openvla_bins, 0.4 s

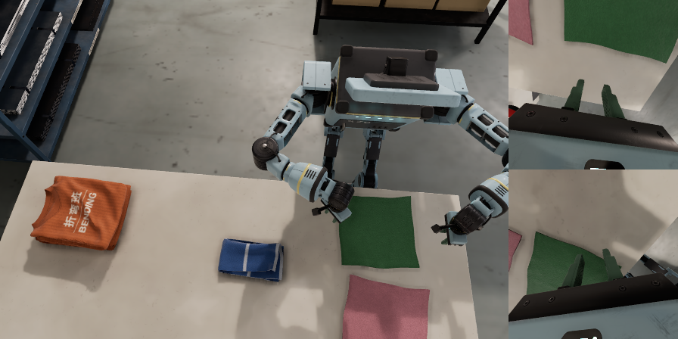R 296 176 1543, 2 43 90, -58 -73 36, 35. L 705 248 1494, 2 44 90, 9 -90 44, 34. Base. Camera 2418, -3 -46 -89

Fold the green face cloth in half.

152 183 111 131 147 169 81 99 160 126 131 127 125 78 128 128 128
